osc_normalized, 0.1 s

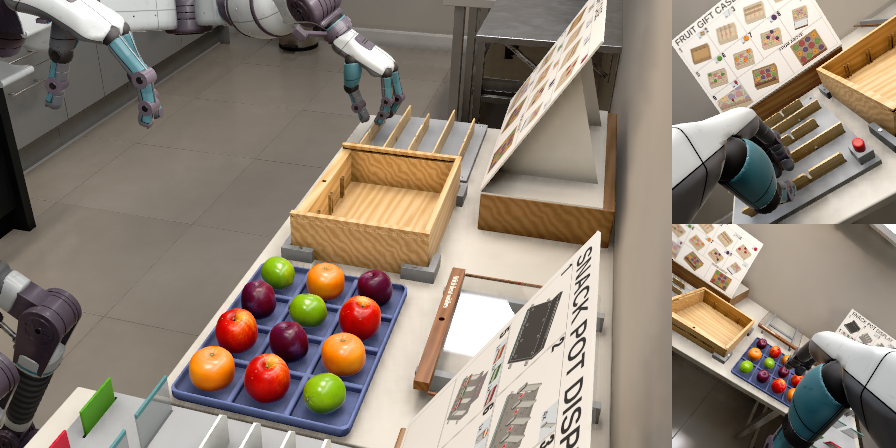R 576 -172 1101, 0 0 -100, 100 0 0, 119, tips 21 -14 152, 30 130 154, 6 130 155. L 771 442 869, 6 0 -100, -100 0 -6, 13, tips 22 -41 153, 33 -74 155, 9 -75 154. Base. Camera 1154 -966 1459, -27 82 -50, 95 31 -1

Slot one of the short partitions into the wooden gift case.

[0.000, 0.000, 0.000, 0.000, 0.000, 0.000, -1.00, 0.000, 0.000, 0.000, 0.000, 0.000, 0.000, 0.000, 0.000, 0.000, 0.001, -0.002, -0.042, 0.000, 0.000, 0.000, 0.77, 0.000, 0.007, 0.008, 0.001, -0.014, 0.005, 0.001, -0.006, 0.008, 0.000, 0.000, 0.000]
